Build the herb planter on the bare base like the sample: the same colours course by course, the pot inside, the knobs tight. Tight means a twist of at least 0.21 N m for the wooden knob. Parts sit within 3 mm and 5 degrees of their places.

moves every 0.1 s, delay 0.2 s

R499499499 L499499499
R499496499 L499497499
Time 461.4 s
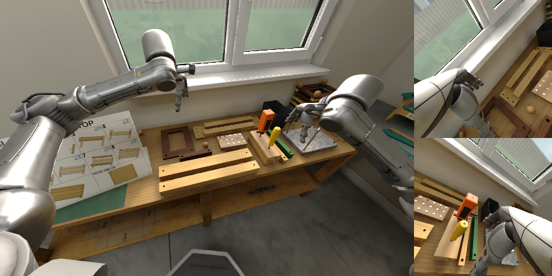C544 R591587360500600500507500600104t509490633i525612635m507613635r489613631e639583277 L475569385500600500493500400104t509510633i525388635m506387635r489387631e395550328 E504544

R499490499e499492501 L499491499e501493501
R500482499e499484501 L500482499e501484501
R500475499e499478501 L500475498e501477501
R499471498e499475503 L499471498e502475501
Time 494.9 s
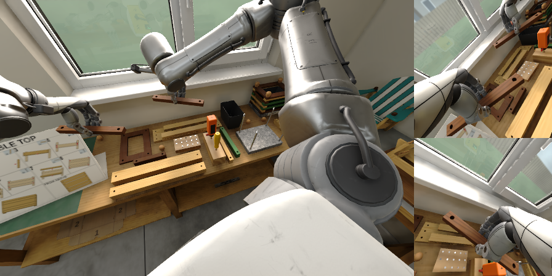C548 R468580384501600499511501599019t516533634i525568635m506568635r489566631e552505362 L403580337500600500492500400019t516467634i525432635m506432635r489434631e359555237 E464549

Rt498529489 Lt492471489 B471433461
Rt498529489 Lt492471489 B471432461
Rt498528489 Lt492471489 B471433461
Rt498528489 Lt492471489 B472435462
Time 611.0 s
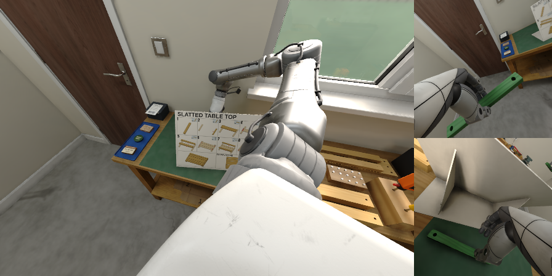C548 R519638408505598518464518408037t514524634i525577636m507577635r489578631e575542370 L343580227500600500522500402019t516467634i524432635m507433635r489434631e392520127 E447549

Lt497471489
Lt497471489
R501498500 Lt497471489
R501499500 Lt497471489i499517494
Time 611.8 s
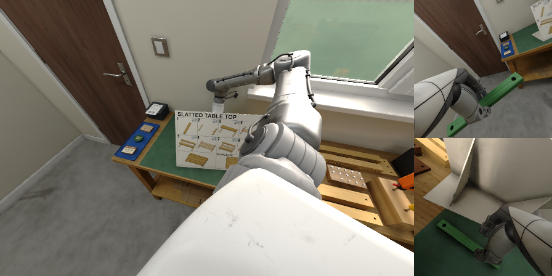C548 R520644409506598520472521406037t514524634i525577636m507577635r489578631e573546371 L343580227500600500522500402019t516467634i525432635m507432635r489434631e392520127 E447549

R507531500t500503501i500495500m500497501r500497500 Lt496471489r500505498
R503523500t501506501i500494500m500493501r500493500e493514502 Lt496471489
R501512499t501509500i500494499m500490500r500490500 Lt496471489
R500504499t501506500i500494500m500494500r500494500 Lt496471489
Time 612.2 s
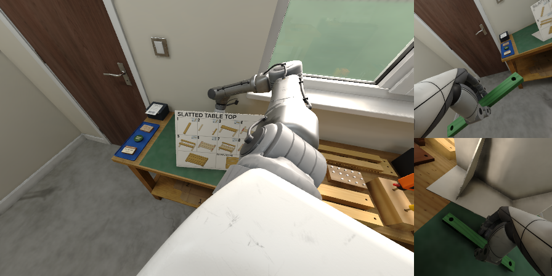C548 R523657410506598520473520406030t515527635i525572636m507574636r489575631e571555372 L343580227500600500522500402019t516467634i525432635m507433635r489434631e392520127 E447549

Rt500502500i500495500m500495500r500496500 Lt496471489
Rt501508498i500497499m500498499r500495500 Lt496471489
Rt502521493i499492496m499495497 Lt496471489
R501492500t504532488i498486495m499492496 L502498508500498500500t496471489
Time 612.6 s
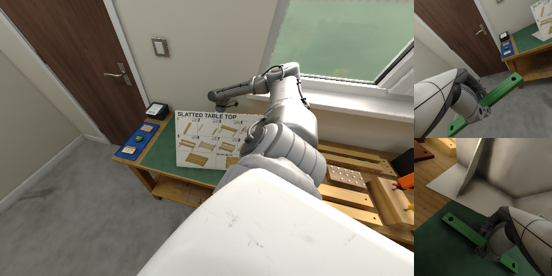C548 R523658410506598520473520406022t515529635i525568636m507568636r489568631e571555373 L343580227500600501522500402019t516467634i525432635m507432635r489434631e392520128 E447549

R500478499t503532487i498485494m500491496r500495498 L503498519500494500500t496471489
R496463496t503530488i498483494m500490496r500494498 L503498534500490500500t496471489
R492454492t503529489i498482494m500489496 L503497545500487500500t496471489
R491450492t503529489 L504497552500485501500t496471489
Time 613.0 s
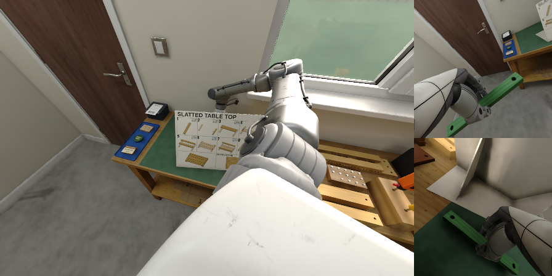C548 R522651410506598520473521406019t516533634i525569635m507568635r489566632e572550371 L344580234501600500529500404019t516467634i525432635m507432635r489434631e387523131 E447549

R494450494t503530488 L505497554500484501500t496471489
R497451496t503530488 L505497554501484501500t496471489
R499451497t502529489m499490496 L505496554501484501500t496471489
R501451498t502529489i498483494 L505496554501483501500t496471489e473516558
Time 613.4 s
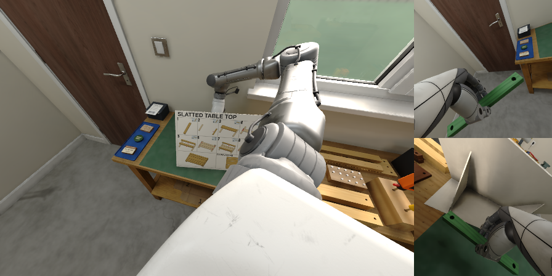C548 R520631407506598520473521406019t516533634i525568635m507568636r489566632e576537369 L346579256501600500549499413019t516467634i525432635m507432635r489434631e375531146 E447549

R501451499t502528489 L505497554500483500500t496471489e476513562
R500450499t502528489 L505496555500484500500t496471489e481509565
R500450499t502528489e502481494 L505497555500484501500t496471489
R501451499t502528489 L505497554500484501500t496471489
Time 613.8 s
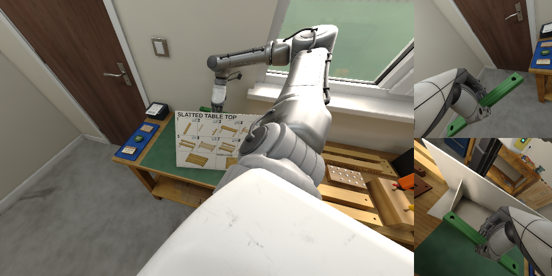C548 R520611407506598520473521406019t516533634i524568635m506568636r489566632e579527366 L347578279501600500568499427019t516467634i525432635m507432635r489434631e365536170 E447549

R501449500t502528489 L505495553500484501500t495471489r500504499
R498452497500502500500t502528489 L505498553500484501500t495471489
R492451495500504501500t502528489r500494498 L505497553500484501500t495471489
R477463488499510502500t502528489 L504497553501484501500t495471489r500505498
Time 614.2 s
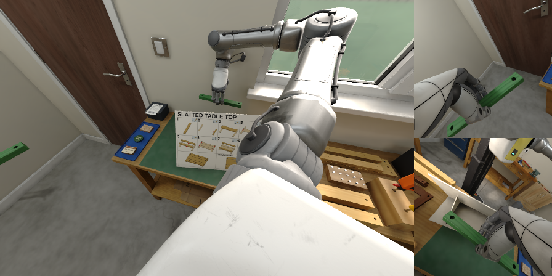C548 R520594407506598520473521406019t516533634i524568635m506568636r489566632e580521363 L349577298501600499581499442019t516467634i525432635m507432635r489434631e363537190 E447549

R461479482498517504500t501528489 L504497553501484501500t495471489
R449491477497521505500t501528489 L504497552500485501500t495471489
R445496476497523506500t501528489 L504497549500486501500t495471488
R444498475498524506500t501528489 L504497539500488501500t495471488
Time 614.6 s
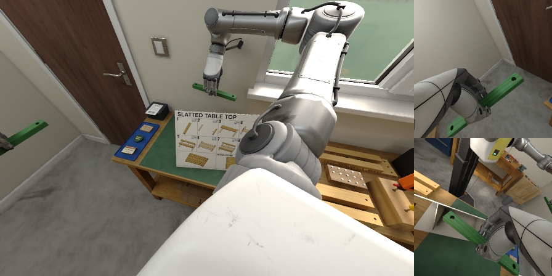C548 R508581402506598518456519412019t516533634i524568635m506568635r488566631e580518362 L350576320501600500592499461019t516467634i525432635m507432635r489434631e366538217 E447549

R445499475498524505500t501528489 L503498527500491501500t495471489
R445498474498524505500t501528489 L501498514501495501500t495472489
R445498474497524505500t501528489 L500499504t495472489
R444498474497524505500t501528489 Lt495472489
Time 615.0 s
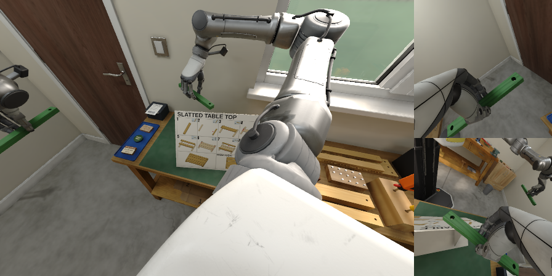C548 R483581391505599513426512434019t516533634i524568635m506568635r488566631e575523366 L351575335500600499597499476019t516467633i525432635m507432635r489434631e375537239 E447549

R444499475498524505500t501528490 Lt495472489
R445500476498524505500t500528490 Lt495472489
R445500476498524505500t500528490e468519516 Lt495472489
R445499475498523504500t500527490i498484494m500491496e464519516 Lt495472489r500504499
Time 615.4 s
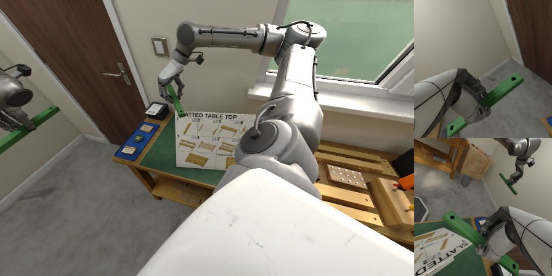C548 R464580383504600508409507458019t516533634i524568635m506568635r488566631e570528371 L351575336500600500597500476019t516467633i525432635m507432635r489434631e376537240 E447549

R444498474498523504500t500527490 Lt495472489
R445499474497523503500t500527490 Lt495472489
R447499476497523503500t500528489 Lt495472489i498518493m500509496r500505498
R457499480498519502500t500528489i499484494 Lt495472489
